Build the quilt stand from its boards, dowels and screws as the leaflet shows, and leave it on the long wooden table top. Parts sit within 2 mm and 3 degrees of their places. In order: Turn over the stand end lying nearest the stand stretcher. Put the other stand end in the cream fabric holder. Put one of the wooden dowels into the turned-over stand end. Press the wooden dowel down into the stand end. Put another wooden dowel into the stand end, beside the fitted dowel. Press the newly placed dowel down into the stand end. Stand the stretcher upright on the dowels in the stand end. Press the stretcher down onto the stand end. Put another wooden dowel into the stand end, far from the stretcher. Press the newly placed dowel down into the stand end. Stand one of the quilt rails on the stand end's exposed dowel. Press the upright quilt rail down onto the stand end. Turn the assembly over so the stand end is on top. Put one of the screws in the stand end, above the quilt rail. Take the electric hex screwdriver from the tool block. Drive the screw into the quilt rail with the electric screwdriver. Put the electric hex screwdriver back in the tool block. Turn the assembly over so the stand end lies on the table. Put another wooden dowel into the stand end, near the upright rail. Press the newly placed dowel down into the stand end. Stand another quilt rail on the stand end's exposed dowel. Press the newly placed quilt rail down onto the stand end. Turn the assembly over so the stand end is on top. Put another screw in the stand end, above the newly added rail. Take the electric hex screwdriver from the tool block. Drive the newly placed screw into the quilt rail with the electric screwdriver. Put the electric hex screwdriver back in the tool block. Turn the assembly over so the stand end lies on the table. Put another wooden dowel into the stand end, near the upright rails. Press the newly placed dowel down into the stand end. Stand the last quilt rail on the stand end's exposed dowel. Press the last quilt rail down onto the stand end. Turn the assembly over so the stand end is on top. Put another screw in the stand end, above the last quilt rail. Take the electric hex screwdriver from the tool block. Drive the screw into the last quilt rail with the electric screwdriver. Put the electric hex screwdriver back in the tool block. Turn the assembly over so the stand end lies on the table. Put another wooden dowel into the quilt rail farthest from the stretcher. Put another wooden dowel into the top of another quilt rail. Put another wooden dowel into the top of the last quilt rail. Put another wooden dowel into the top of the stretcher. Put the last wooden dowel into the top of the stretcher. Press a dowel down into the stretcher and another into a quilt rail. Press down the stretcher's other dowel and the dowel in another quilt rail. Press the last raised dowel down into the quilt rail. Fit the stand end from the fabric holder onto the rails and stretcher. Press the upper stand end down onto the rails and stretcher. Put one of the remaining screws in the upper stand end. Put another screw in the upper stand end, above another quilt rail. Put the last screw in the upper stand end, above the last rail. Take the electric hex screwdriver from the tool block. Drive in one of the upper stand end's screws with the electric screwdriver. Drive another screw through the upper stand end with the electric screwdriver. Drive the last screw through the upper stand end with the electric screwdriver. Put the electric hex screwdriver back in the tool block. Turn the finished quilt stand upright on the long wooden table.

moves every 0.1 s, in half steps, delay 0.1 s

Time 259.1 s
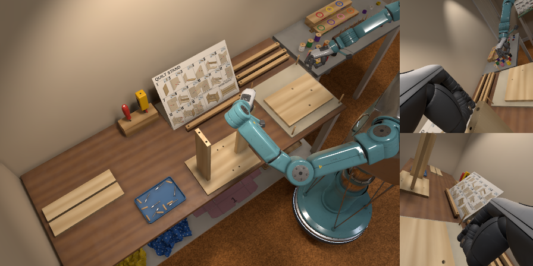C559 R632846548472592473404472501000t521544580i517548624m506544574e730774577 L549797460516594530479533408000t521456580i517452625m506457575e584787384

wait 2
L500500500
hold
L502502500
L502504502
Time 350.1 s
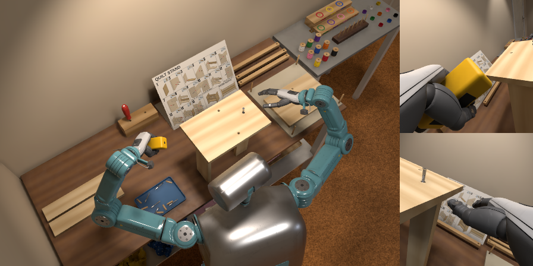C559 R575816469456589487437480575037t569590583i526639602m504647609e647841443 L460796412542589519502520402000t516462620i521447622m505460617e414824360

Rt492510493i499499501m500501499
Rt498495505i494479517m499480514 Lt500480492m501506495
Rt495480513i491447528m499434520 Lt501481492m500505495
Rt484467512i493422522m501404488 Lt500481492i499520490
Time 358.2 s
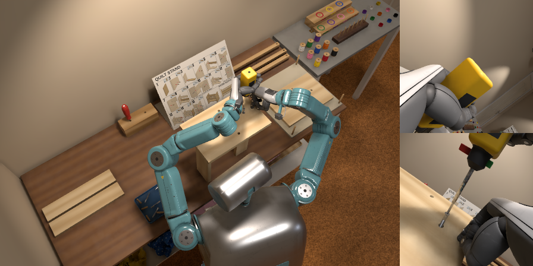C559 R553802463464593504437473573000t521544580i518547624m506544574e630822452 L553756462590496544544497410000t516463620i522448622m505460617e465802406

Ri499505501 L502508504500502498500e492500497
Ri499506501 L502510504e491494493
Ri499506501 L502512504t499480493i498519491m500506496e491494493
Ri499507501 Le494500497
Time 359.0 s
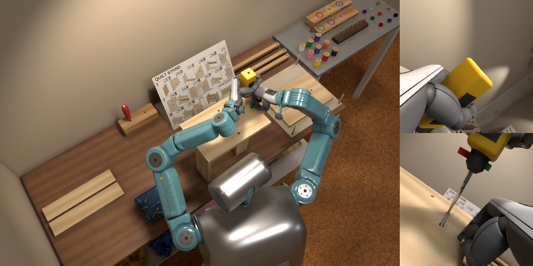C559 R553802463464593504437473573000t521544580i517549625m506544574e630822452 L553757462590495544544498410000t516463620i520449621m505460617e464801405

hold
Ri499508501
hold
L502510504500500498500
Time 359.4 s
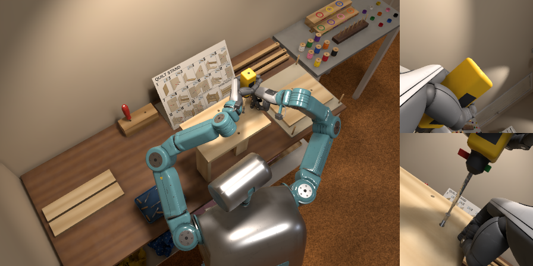C559 R553802463464593504437473573000t521544580i517549625m506544574e630822452 L553758462590495544544498410000t516463620i520449621m505460617e464802405

L502514504500500496500
Ri499508502 L504520504
L505524506498502496500
L505528508t499479492i499518492
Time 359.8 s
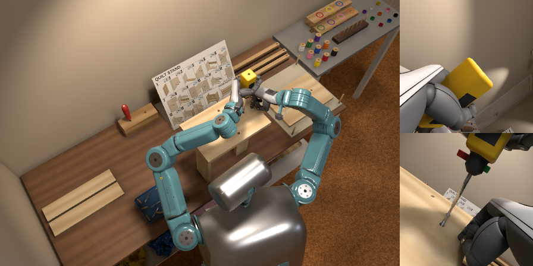C559 R553802462464593504437473573000t521544580i517551625m506544574e630822452 L553758461589493545545499411000t516463620i521449621m505460617e463802405

Ri499507501 L503528510t504473486i499519491m500501501
Ri499506501 L501528512
L503528514
L503528512
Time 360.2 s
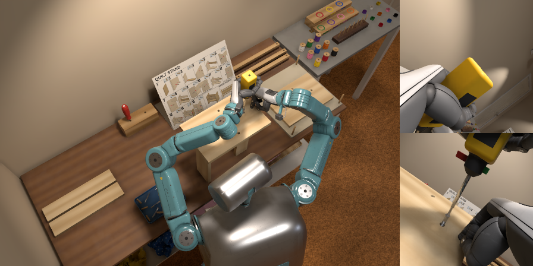C559 R553802462464593504437473573000t521544580i517550625m506544574e630822452 L553759461589494545545499411000t517461619i521449621m505458619e463802405

Ri499506501 L503528512
Ri499506501 L503528512
Ri499506501 L503528512
Ri499506501 L503528512
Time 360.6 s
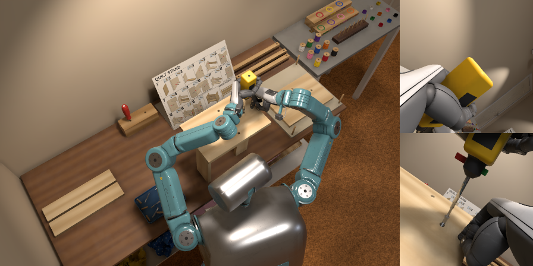C559 R553802462464593504437473573000t521544580i517550625m506544574e630822452 L553759461589494545545499411000t517461619i521449621m505458619e463803405

Ri499506501 L503528512
Ri499506501 L503528512
Ri499506501 L503528510
L503528510
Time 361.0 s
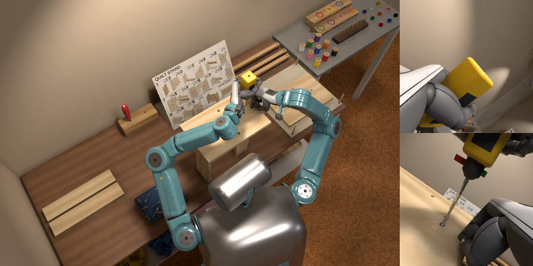C559 R553802462464593504437473573000t521544580i517550625m506544574e630822452 L553760461589494545545499411000t517461619i521449621m505458619e463803405

L503528512
Ri499507501 L503528512
Ri499507501 L503528512
Ri499507501 L503528512
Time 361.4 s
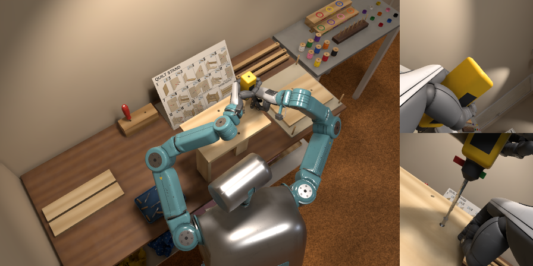C559 R553802462464593504437473573000t521544580i517550625m506544574e630822452 L553761461589494546546499411000t517461619i521449621m505458619e463803405

Ri499507501 L503528512
Ri499507501
Ri499507501 L503528512
L503528510
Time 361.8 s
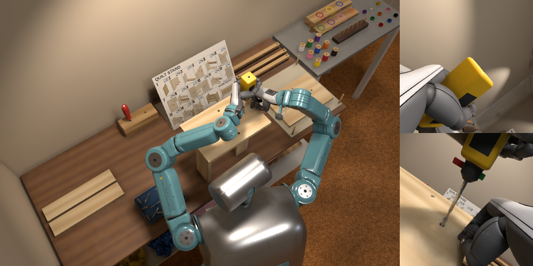C559 R553802462464593504437473573000t521544580i517550625m506544574e630822452 L553761461589494546546499411000t517461619i521449621m505458619e463803406

L503528510
L503528512
Ri499508501 L503528512
Ri499508501 L503528512
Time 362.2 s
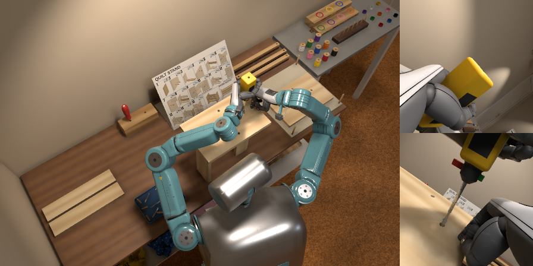C559 R553802462464593504437473573000t521544580i517550625m506544574e630822452 L553762461589494546546499411000t517461619i521449621m505458619e463804406

Ri499508501 L503528510
Ri499508501 L503528510
Ri499508501 L503528510
Ri499508501 L505528512
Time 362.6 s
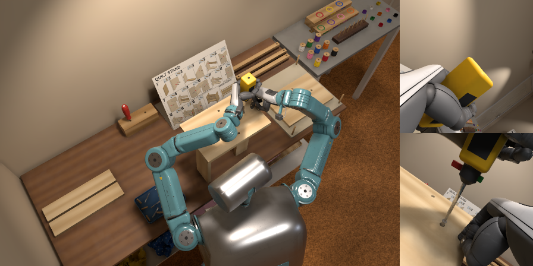C559 R553802462464593504437473573000t521544580i517550625m506544574e630822452 L553762461588494546546499411000t517461619i521449621m505458619e462804406

Ri499508501 L503530512
Ri499508501
hold
L505528512
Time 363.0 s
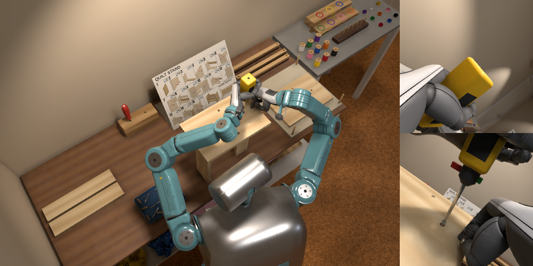C559 R553802462464593504437473573000t521544580i517550625m506544574e630822452 L553763461588494547547499412000t517461619i521448621m505458619e462804406

L505528510
L505528510
L503528510
Ri499509501 L503530510
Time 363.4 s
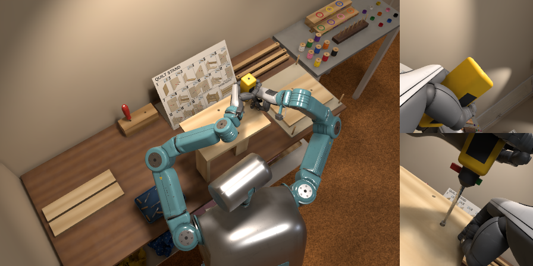C559 R553802462464593504437473573000t521544580i517550625m506544574e630822452 L553763461588494547547499412000t517461619i521448621m505458619e462804406

hold
hold
L503530512
hold
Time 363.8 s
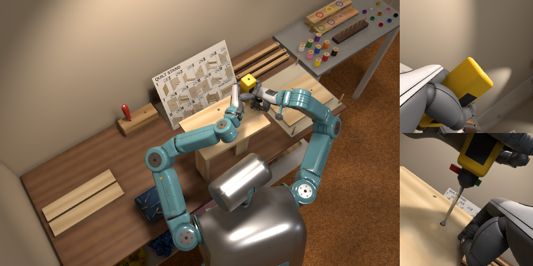C559 R553802462464593504437473573000t521544580i517550625m506544574e630822452 L553764461588494547547500412000t517461619i521448621m505458619e462805406

Ri499510502 L503530512
hold
hold
L505532512
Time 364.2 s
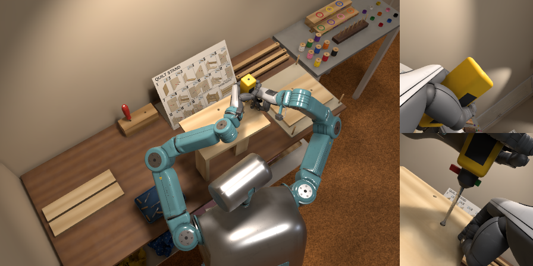C559 R553802462464593504437473573000t521544580i517550625m506544574e630822452 L553764461588494547547500412000t517461619i521448621m505458619e462805406

hold
hold
L503530512497508492500
hold
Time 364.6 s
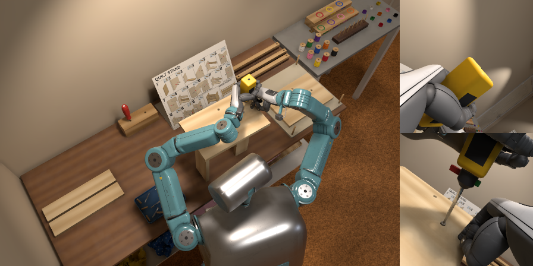C559 R553802462464593504437473573000t521544580i517550625m506544574e630822452 L553764461588494547547500412000t517461619i521448621m505458620e462805406

L503530512
hold
hold
hold
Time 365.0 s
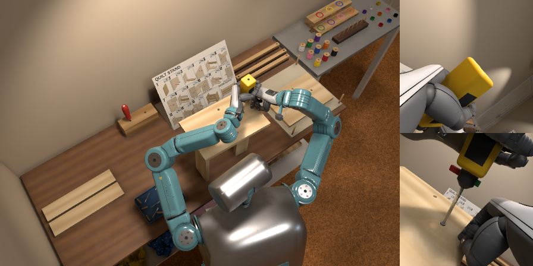C559 R553802462464593504437473573000t521544580i517550625m506544574e630822452 L553764461588494547547500412000t517461619i521448621m505458620e462805406

L505530514
L505530516495508494500
L506530519493508493500
L506530519491508493500
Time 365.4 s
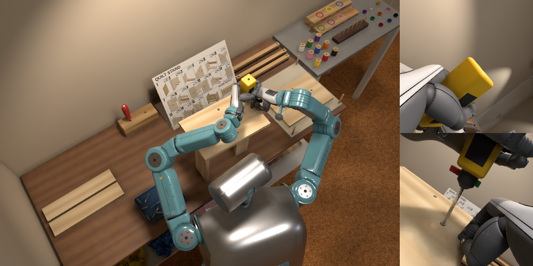C559 R553802462464593504437473573000t521544580i517551625m506544574e630822452 L553764461588495547547499412000t517461619i521448621m505458620e462805406

L505530516
L505530512
L505530510
L505530510
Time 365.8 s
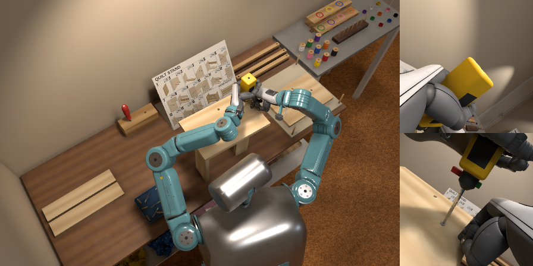C559 R553802462464593504437473573000t521544580i517550625m506544574e630822452 L553765462588496547547497412000t517461619i521448621m505458620e463805406

hold
L505530510
L505532510
hold
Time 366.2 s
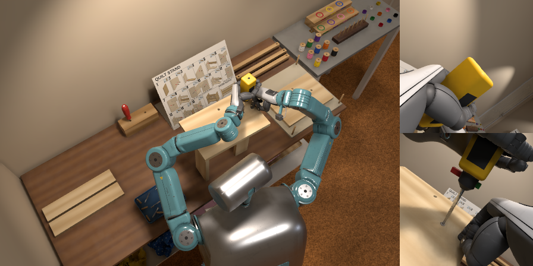C559 R553802462464593504437473573000t521544580i517550625m506544574e630822452 L553765462588496548547497412000t517461619i521448621m505458620e463805406

hold
hold
hold
Ri498510502
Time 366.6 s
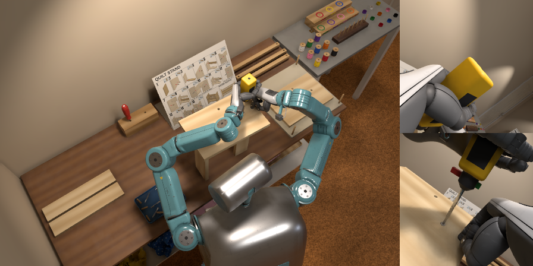C559 R553802462464593504437473573000t521544580i517550625m506544574e630822452 L553765462588496547547498412000t517461619i521448621m505458620e463805406

hold
hold
hold
hold
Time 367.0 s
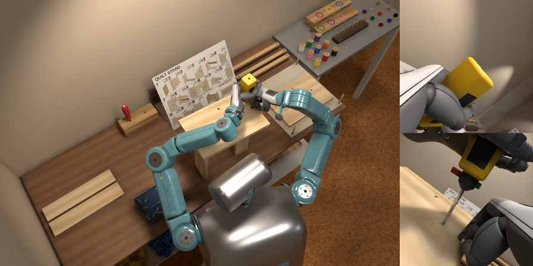C559 R553802462464593504437473573000t521544580i517550625m506544574e630822452 L553765462588496547547498412000t517461619i521448621m505458620e463805406

L501522512497498492500e496502500
L497514512497486492500e503480490
L497508510497480492500e511478491
L495502510499480492500e513476489
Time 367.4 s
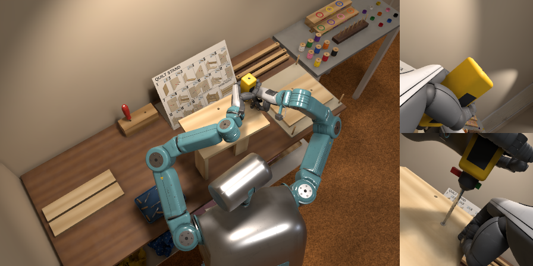C559 R553802462464593504437473573000t521544580i517550625m506544574e630822451 L553765463583495556556497417000t516461619i521449621m505458620e464800404

L497498508499488494500e511474487
L497494506e503478486
L498484504e503484490
L498476502e507486493
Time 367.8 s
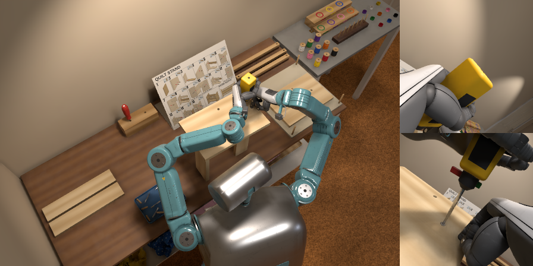C559 R553802463464593504437473573000t521544580i517551625m506544574e630822452 L552763464581494559559496419000t516461619i520448621m505458620e465796402

L500484502e506490495
Ri499507501 L500496504498498498500
hold
hold
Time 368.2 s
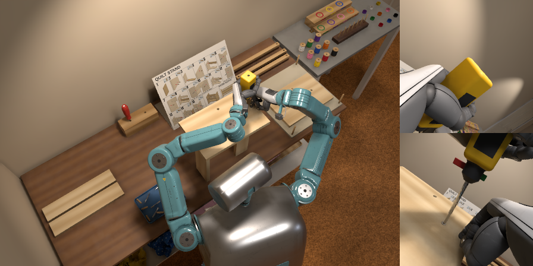C559 R553802463464593504437473573000t521544580i516554626m506544574e630822452 L553761464580493560559495420000t516461619i520448621m505458620e466794401

Ri499505500
Ri499504500
hold
Ri499504500 L497504506
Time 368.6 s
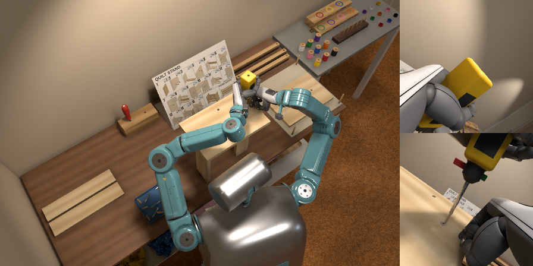C559 R553802463464593504437473573000t521544580i517552626m506544574e630822452 L552761464580493560559495420000t516461619i520448621m505458620e466794401

Ri499504500
L497502506
hold
Ri499505501
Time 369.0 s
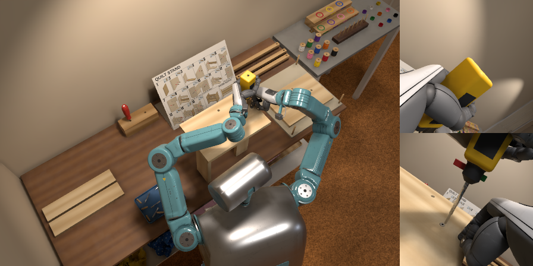C559 R553802463464593504437473573000t521544580i517550625m506544574e630822452 L552761464580493560559495420000t516461619i520448621m505458620e466795401

hold
R496528506
R496522506i499506501
R498516504498500498500
R498508502i499507501
R500502500500500500500i499507501
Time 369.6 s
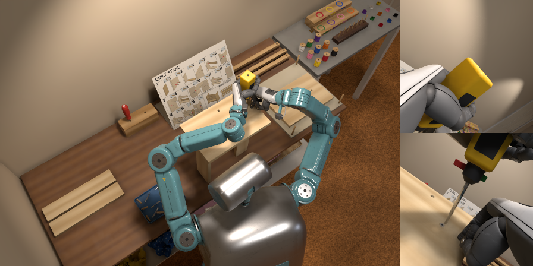C559 R553802463464593504437473573000t521544580i517549625m506544574e629821452 L552761464580493560559495420000t516461619i520448621m505458620e466795401

R498498502i499508502
R498492502
R498486500
R500484498
